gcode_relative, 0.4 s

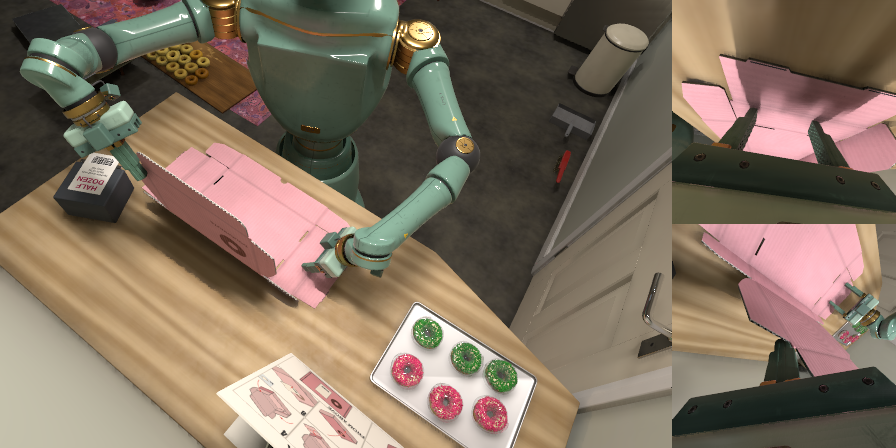R 602 -244 237, 22 48 -85, -48 81 33, 0. L 585 109 18, -23 -54 -81, 92 -40 0, 72. Base. Camera 1021 161 873, -53 -2 -85, -18 98 8

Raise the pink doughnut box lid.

T1 G91 G1 X-68.3 Y42.0 Z-35.5 A0.4 B13.2 C0.3 S0.0
T2 G91 G1 X0.0 Y0.0 Z0.0 A0.0 B0.0 C0.0 S71.7
